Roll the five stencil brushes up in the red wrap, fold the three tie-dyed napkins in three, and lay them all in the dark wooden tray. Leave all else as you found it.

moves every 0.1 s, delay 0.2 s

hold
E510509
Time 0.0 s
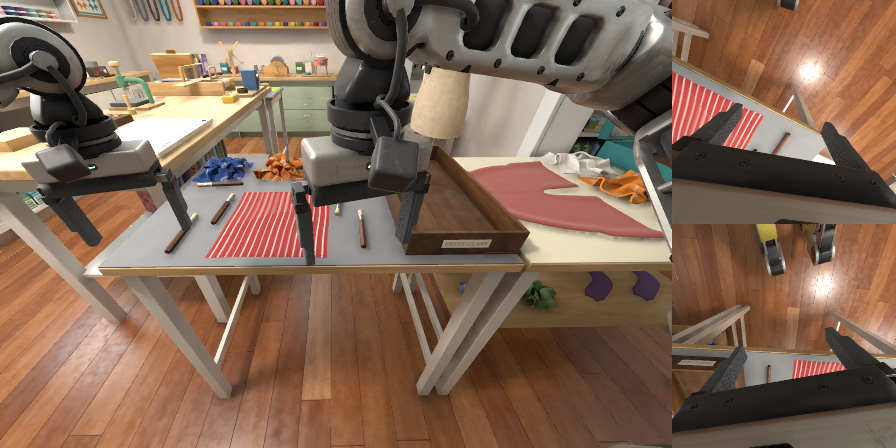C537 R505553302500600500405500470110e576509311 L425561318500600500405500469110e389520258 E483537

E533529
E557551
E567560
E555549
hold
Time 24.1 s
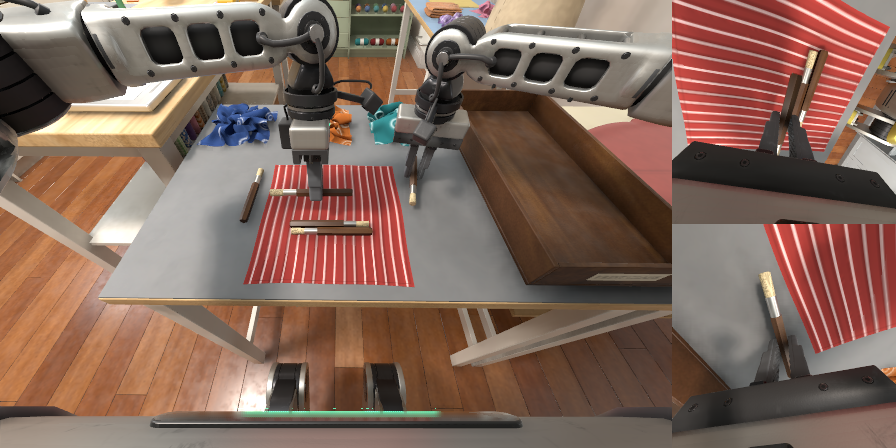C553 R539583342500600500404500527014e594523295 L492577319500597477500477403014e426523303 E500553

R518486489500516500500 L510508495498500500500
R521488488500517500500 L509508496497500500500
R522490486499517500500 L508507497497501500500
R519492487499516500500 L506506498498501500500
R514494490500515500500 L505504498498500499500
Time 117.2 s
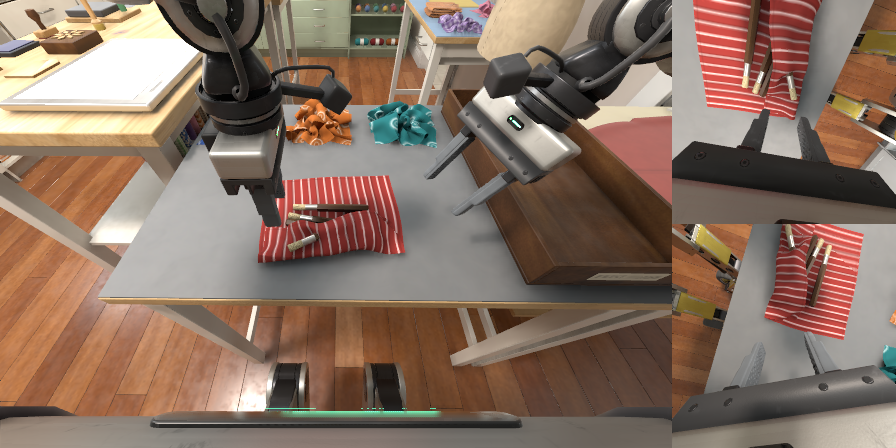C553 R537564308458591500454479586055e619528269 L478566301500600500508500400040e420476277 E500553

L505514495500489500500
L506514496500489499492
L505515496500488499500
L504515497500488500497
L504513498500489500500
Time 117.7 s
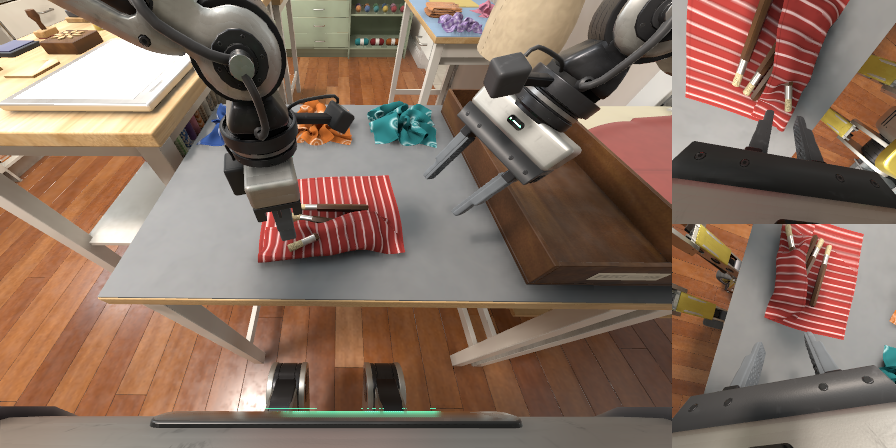C553 R537564308458591500454479586055e619528269 L481574299500600500530500405029e427475279 E500553

L503512498500490500500
L501511499500494500500
L500509500
hold
L500501500
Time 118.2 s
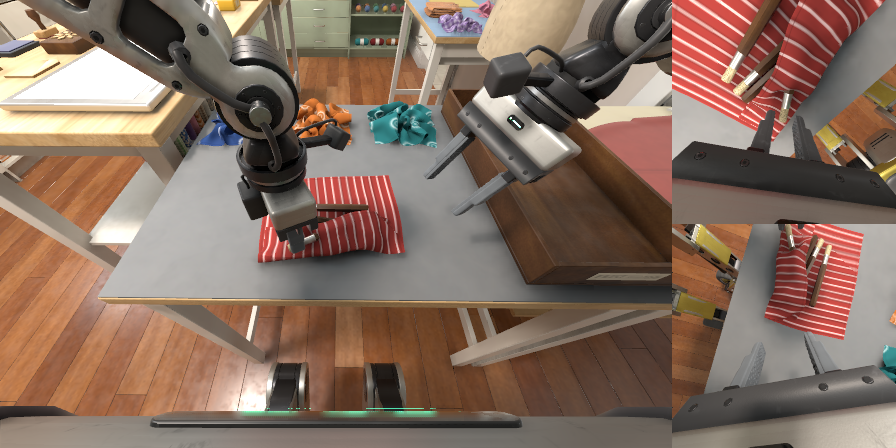C553 R537564308458591500454479586055e619528269 L482580299500600500544500410026e433476281 E500553

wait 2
L500501500
L501503500
L501505500500499500500
L501505501
L501505501
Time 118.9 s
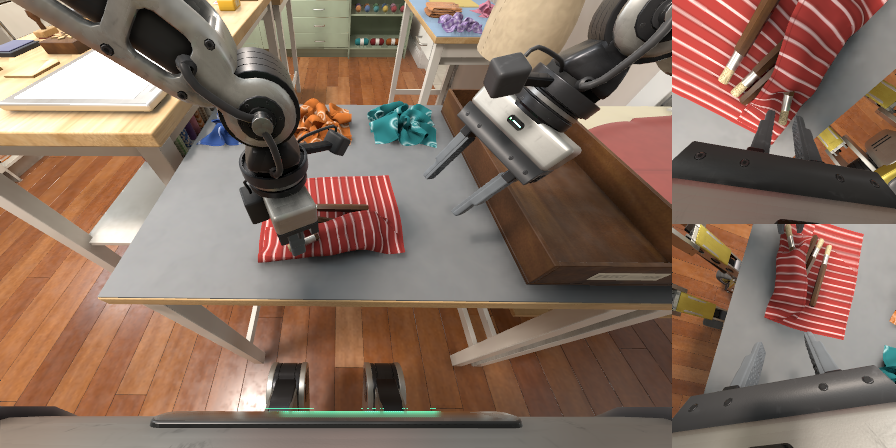C553 R537564308457591500454479586055e619528269 L483582299500600500544500410026e434476282 E500553

L501506501
L501506500500500500497
L501505500
L500504500
hold
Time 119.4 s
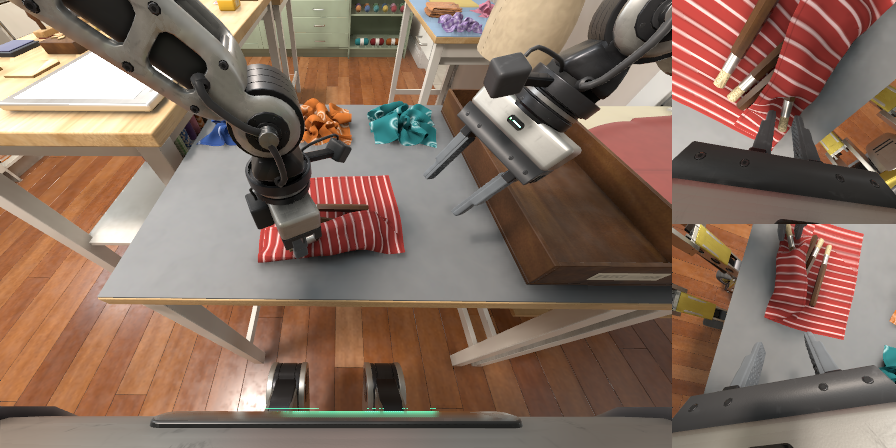C553 R537564308457591500454479586055e619528269 L483585299500600500544500410023e436478284 E500553

L500501500
hold
hold
hold
L500501500
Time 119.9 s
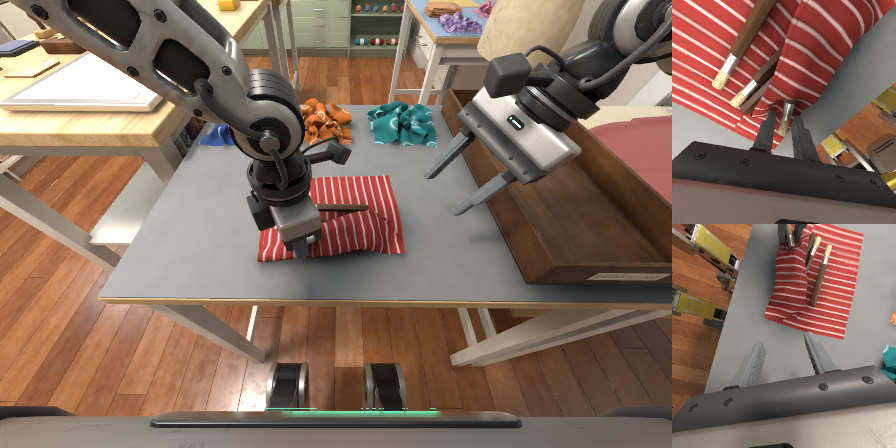C553 R537564308457591500454479586055e619528269 L483585299500600500544500410023e436478284 E500553

hold
L500501500500500500493
hold
hold
L500500500500500500504
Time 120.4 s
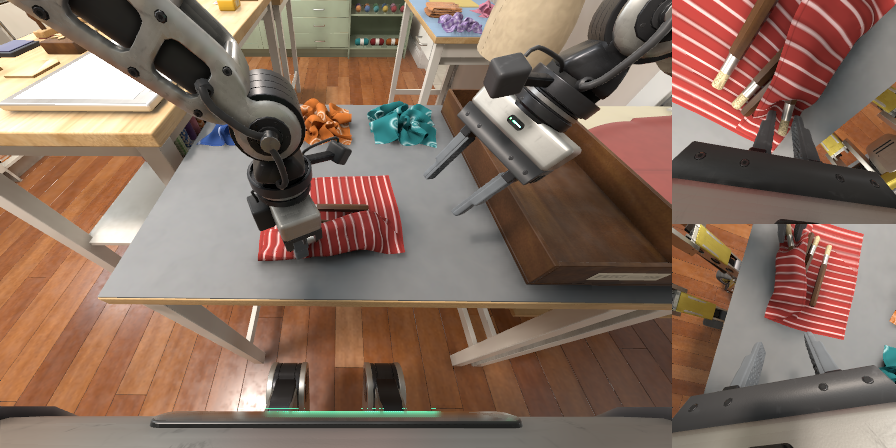C553 R537564308457591500454479586055e619528269 L483585299500600500544500410023e436478284 E500553

hold
L500501500500500500493
hold
hold
L500501500500500500496
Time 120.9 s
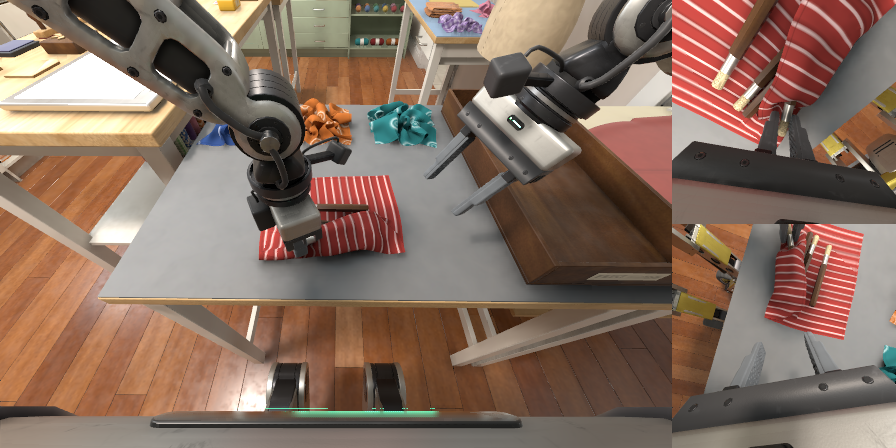C553 R537564308457591500454479586055e619528269 L483585299500600500544500410012e436478284 E500553

hold
L500501500500500500496
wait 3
L497500498
L494499497
L492498496
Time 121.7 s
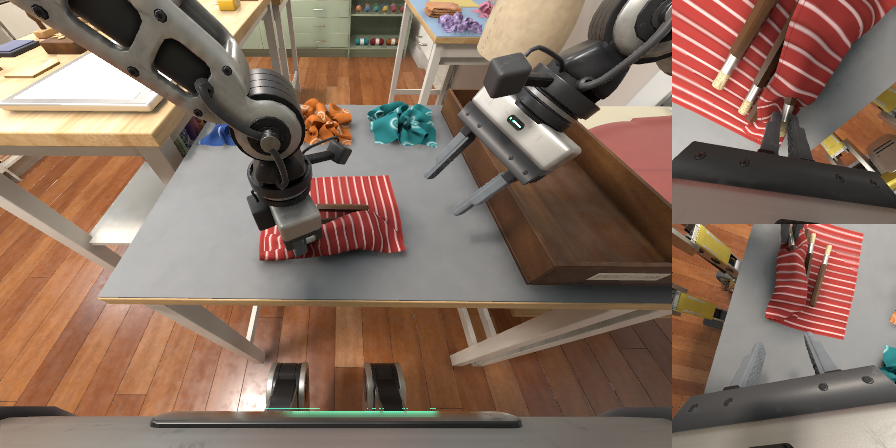C553 R537564308457591500454479586055e619528269 L483585299500600500544500410012e436478284 E500553

L491498496
L490498495500501500500e488500498
L489497495e484502499
L490498495e485502498
L491498496500500501500e487502498
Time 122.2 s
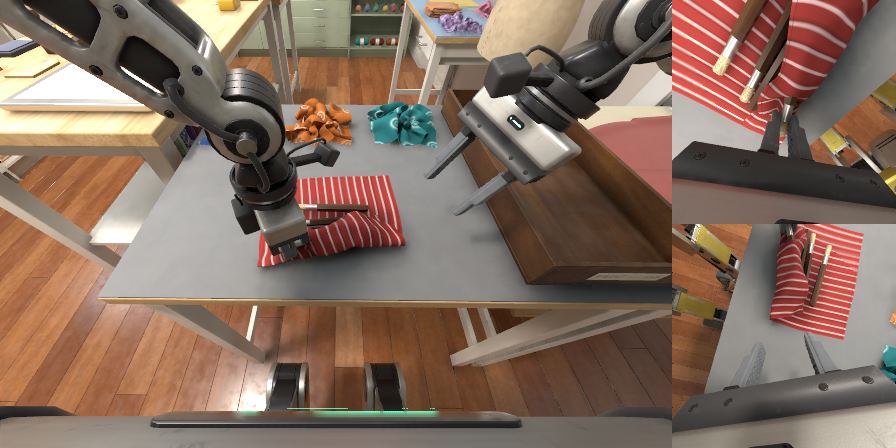C553 R536564308457590500454479586055e619528269 L478584296501600500544500410012e430477282 E500553

L493498497e488503499
L495498498e489503500
L497499498
L499500499
hold
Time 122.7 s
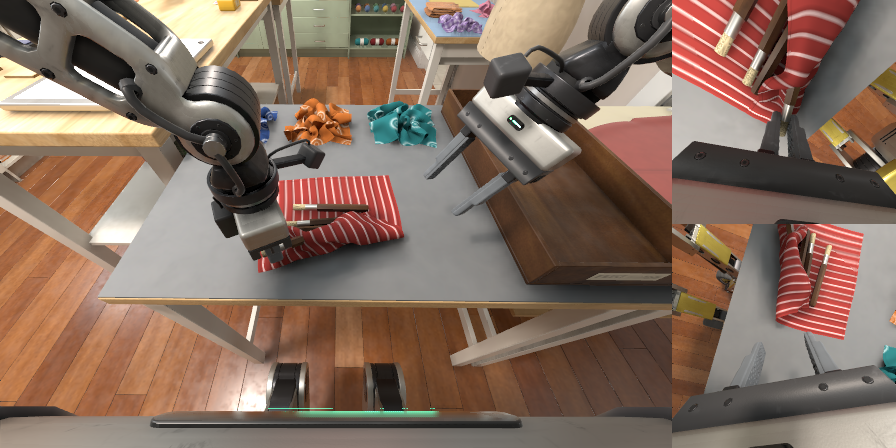C553 R537564308457591500454479586055e619528269 L474583295500600500543500410012e424478281 E500553

hold
R495505500502495497496
R490510500505489494500
R486514500505487493496
R484516500505487493500
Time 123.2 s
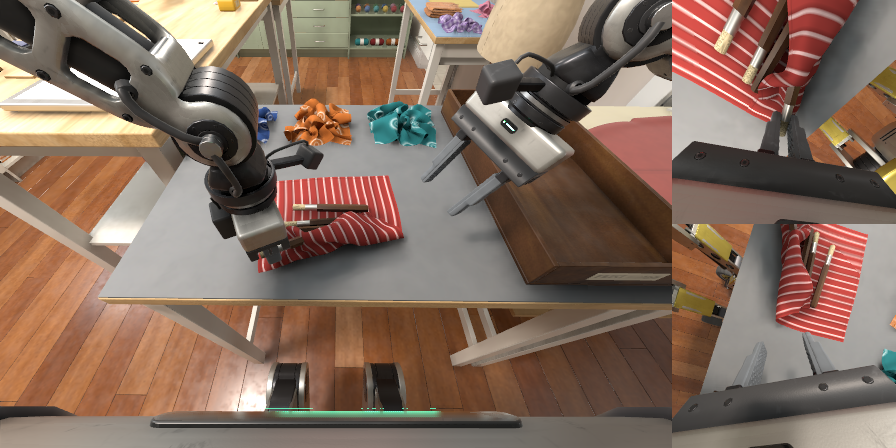C553 R534566308462592500447478582051e617528272 L474583294500600500543500410012e424478281 E500553

R482517500504487493496
R482517500504488493500
R484517500504487494496
R486518500504487494500
R489517500503487493496
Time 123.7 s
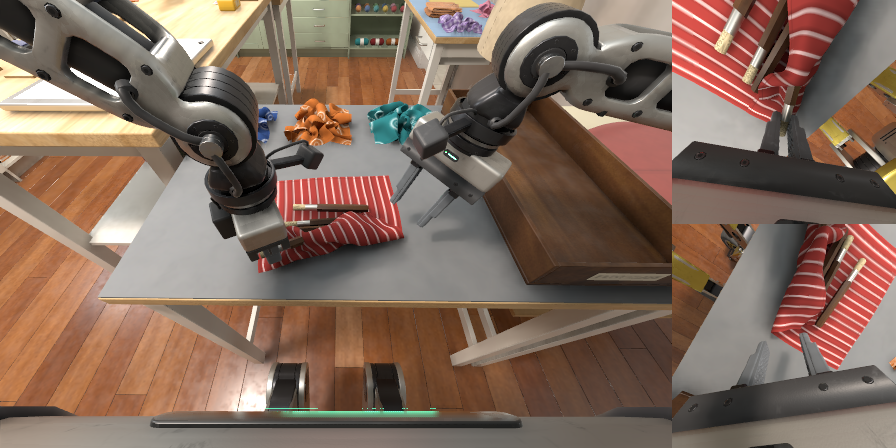C553 R525576308474597499425480564039e607529285 L474583294500600500544500410012e424478281 E500553

R493515500502488493500
R497513501502493496496
R499511500
R500506499500500500496
hold
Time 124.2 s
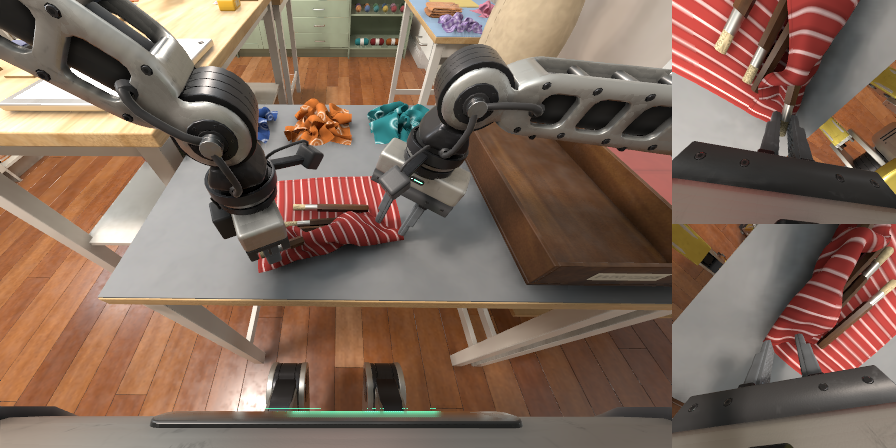C553 R522584308483599500414485550031e601531290 L474583294500600500543500410012e424478281 E500553

R500500500500500500496
hold
R500500500500500501496
hold
R500500500500500500496
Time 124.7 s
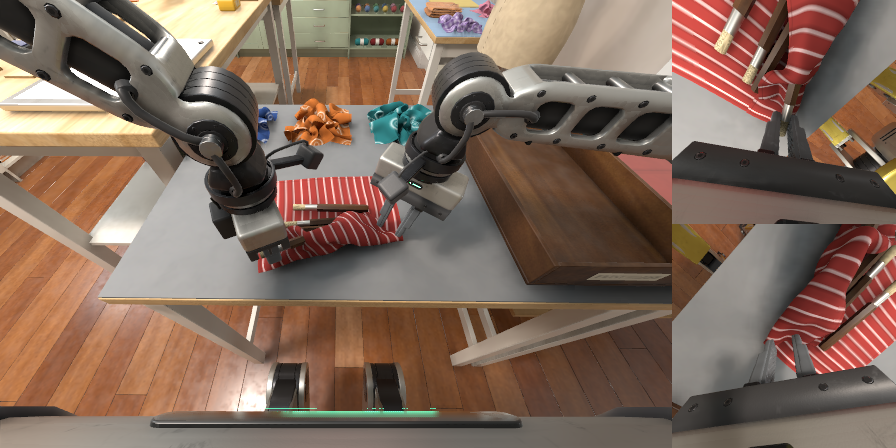C553 R522584308483598500414485550019e601532290 L474583294500600500544500410012e424478281 E500553

hold
R500501501500500500496
R500503501
R500505500500500500497
R500506500
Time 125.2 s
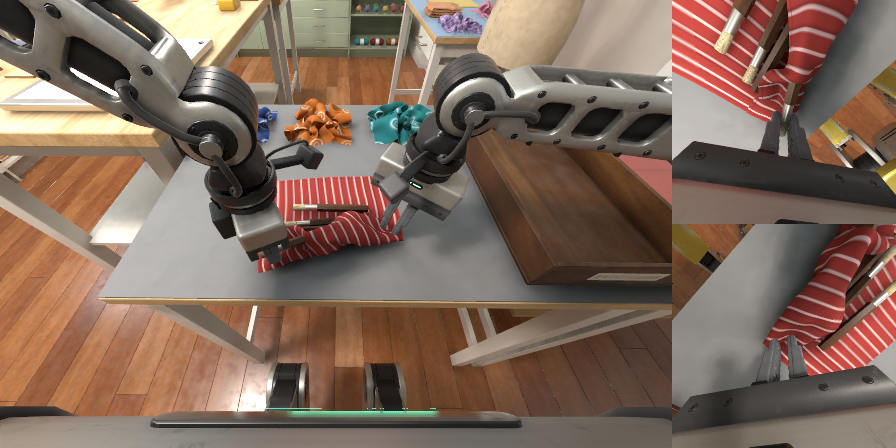C553 R522585308482598500414485550011e601532290 L474583294500600500544500410012e424478281 E500553

R500506500500500500497
R500505500
R500505500
hold
R500500500
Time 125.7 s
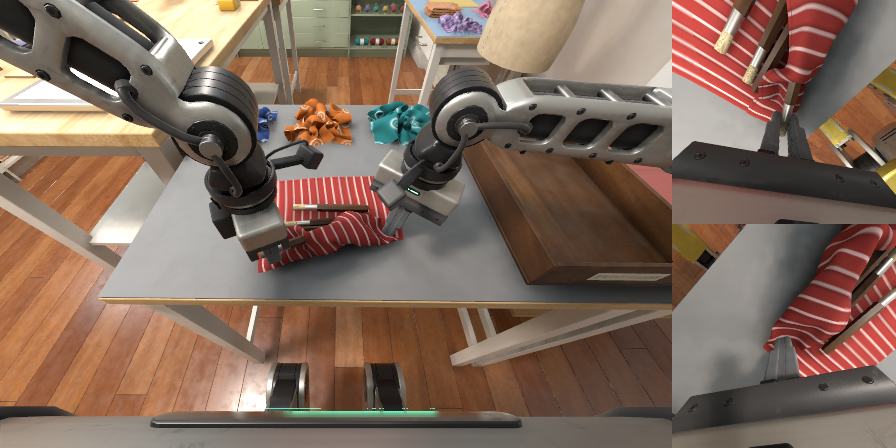C553 R522588308482598500414485550000e601534290 L474583294500600500544500410012e424478281 E500553

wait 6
L497499499
L494499498500501500500e489504499
L492499497e485506500
L491499496e485505499
L490498496500501500500e484505497
L489498496e483505496
